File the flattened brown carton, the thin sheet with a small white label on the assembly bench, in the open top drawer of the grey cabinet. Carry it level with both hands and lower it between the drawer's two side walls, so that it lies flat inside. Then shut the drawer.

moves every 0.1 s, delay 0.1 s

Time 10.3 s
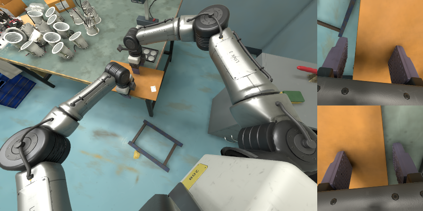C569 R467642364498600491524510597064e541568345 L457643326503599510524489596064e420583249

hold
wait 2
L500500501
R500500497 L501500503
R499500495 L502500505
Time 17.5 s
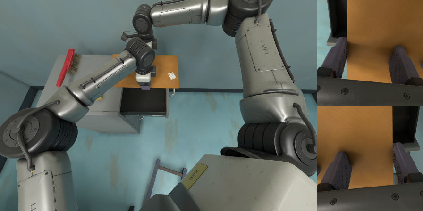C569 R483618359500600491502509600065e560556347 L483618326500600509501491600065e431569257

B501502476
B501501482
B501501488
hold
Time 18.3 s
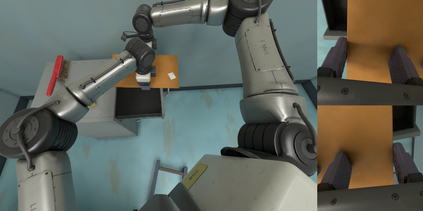C569 R483618359500600491502509600065e561556346 L483618325500600509501491600065e432569258

R501504498499499500500 L502504502501499500500
R501510495 L503510503
R503521493498497500500 L506521503502497500500
R504529492498495499500 L508529502502496499500
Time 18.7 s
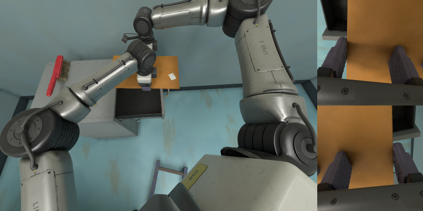C569 R484621359500600491501509600065e562557346 L484621326500600509500491600065e432570258

R504536492498495498500 L509536502502495498500
R503539492499495498500 L508538502501495498500
R502538493499497497500e490514501 L505537502501497497500e505521500
R501535493498498496500e488511500 L502534503502498496500
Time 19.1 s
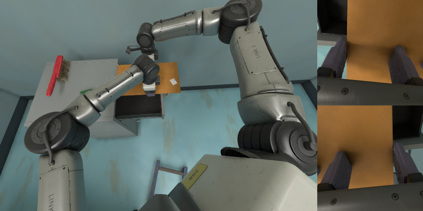C569 R485636358503600492494509599065e560563347 L487636325502600509494491599065e434579258

R499533494498499495500 L499533504502499495500
R497532494499499494500 L496531504502499495500
R489525494 L487524503
R479516493498500497500 L478515503501500498500
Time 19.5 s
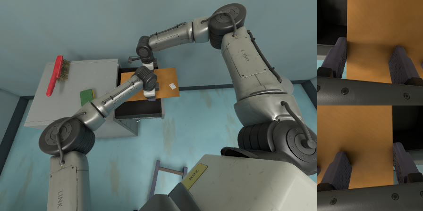C569 R485649358510599492494509599065e554569347 L487649324509599510492490599065e434588257

R473508493 L471507503
R470503493 L469503503
R471502493 L470501502
R471503492 L471502502
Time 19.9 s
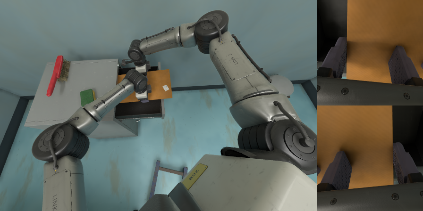C569 R474652357511599492494509599065e543573345 L476652324510599510493491599065e428591253

R471503492 L470502502e486497492
R470503492 L470502502e487496493
R470502493 L469501502
R471503493 L470502502
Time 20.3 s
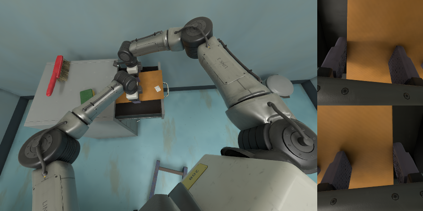C569 R462653356511599492494509599065e532575342 L465653323510599510492491599065e422590249

R474508493499499501500e474507488 L473506502502499501500
R478514493499499502500 L477512503501499503500
R486521493498500504500 L486520503501499504500
R495528494497500505500 L495527504501499505500
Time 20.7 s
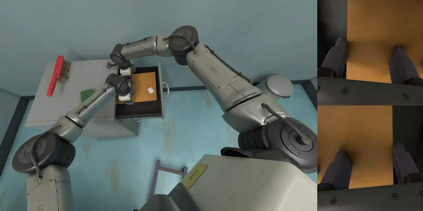C569 R453657356509599492494508599065e521579337 L455658322508599510493491599065e418592246

R500532494498500505500 L500530504501499505500
R501532494498499504500 L500530504501499505500
R499531494498499503500 L499530504
R498529494498500502500 L498528504501500503500
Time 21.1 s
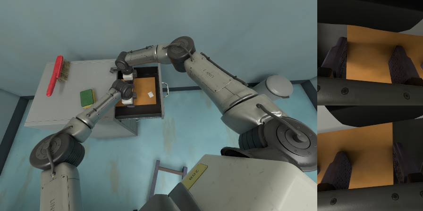C569 R452670356503600491493509599065e521588336 L455670322502600510493491599065e422598246

R499523494 L498521503e510509504
R500516494498499501500e498508496 L499514504
R499508495 L499506504501499501500
L499502505
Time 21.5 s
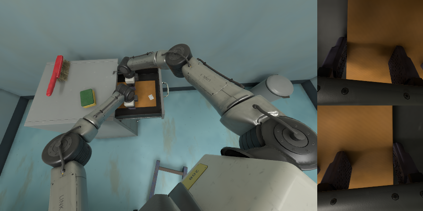C569 R452678356501600491493509599065e519594333 L454678322500600509493491599065e426602247

R499501494499500500500
hold
hold
hold
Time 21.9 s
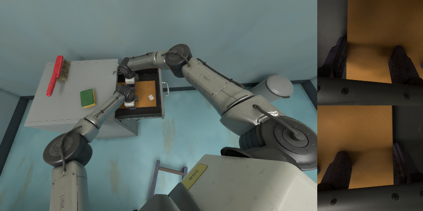C569 R452678356500600492493508599065e519594333 L455678322500600509493491599065e426602247

hold
R499502494 L498501504
R499505494 L498503504
R499506493 L499504503
R499507493 L499504503
R499507494 L499504503
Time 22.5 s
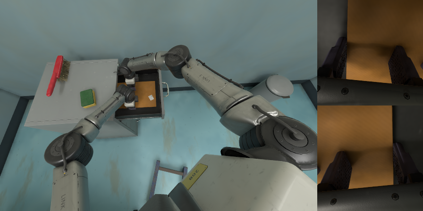C569 R452679356500600491493509599065e519595333 L454680322500600509493491599065e427603247

R500500500500500500500 L500500500500500500500
hold
hold
hold
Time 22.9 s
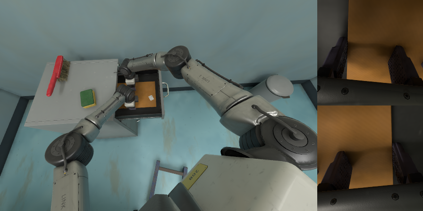C569 R452680356500600492493508599064e519595333 L454680322500600508493492599064e427603247

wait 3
R500501499 L500501501
hold
hold
R500501501500500500516 L500501498501500500516
R500500503 L500500496
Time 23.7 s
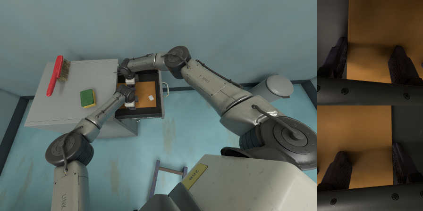C569 R452680356500600492493508599064e519595332 L454680322500600508493492599064e427603247

R500495504 L500496496
R500489503 L500490497
R500478502 L500478499
R500468502 L500468500
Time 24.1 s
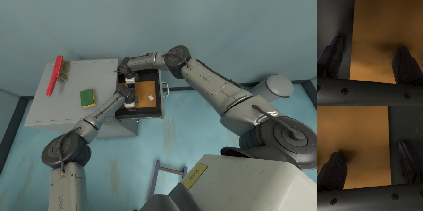C569 R452678357500600492493508599080e519594333 L454678321499600509493491599080e425602246

R500458501e510471512 L500458501e487475501
R500454500499500500460e511468512 L499453500e487471501
R505453499500500500460 L498451497499501500500e485470498
R512456498500500501460 L497452493499503500514e484473495
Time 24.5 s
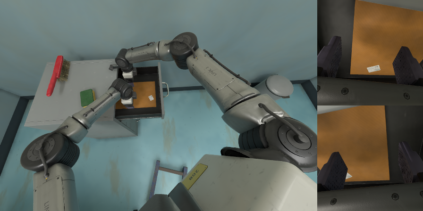C569 R452662357500600492493508599080e523583338 L454662321499600510493490599080e419593246

R524463495500500502500 L495455485499505500500e480473490
R536473493500500502460 L492460479499508500500e477476485
R546485491501500503464 L489468473498510500500e475480480
R551494490501500504500 L487476470498511500500e475483477
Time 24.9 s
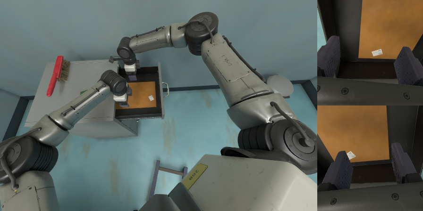C569 R459647356498600493493507600061e537571344 L453645316500600509498491600085e411582242

R553499489501500504500 L487481468498512500500
R553501489501500504500 L487481469498512501500
R553501489501500504500 L486482469498512501500
R552500490501500504500 L486482469498512500500
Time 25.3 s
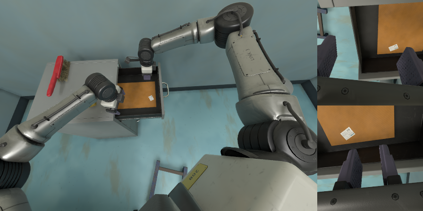C569 R483645351492600495493504600030e562568347 L447634302500600507517493598094e401575232

R553500490501500503500 L486482469498512500500
R552501489501500503500 L487481469498512501500
R551504490501500504500 L487482468498512501500
R549509490501500504500 L486483468498512500500
